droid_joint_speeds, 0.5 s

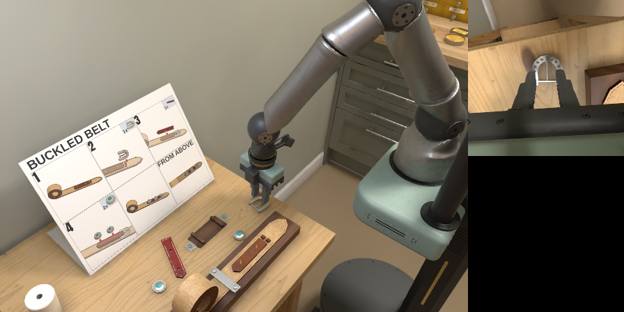R joints -60 31 -10 117 10 33 -42, 323 350 36, 0 0 -100, -99 10 0, 27. Torso joints 543. Camera -112 953 818, 50 -57 -66, -75 -66 0

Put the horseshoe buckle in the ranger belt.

[-0.07, -0.01, -0.06, -0.03, 0.05, 0.04, 0.12, 0.47, 0.000]
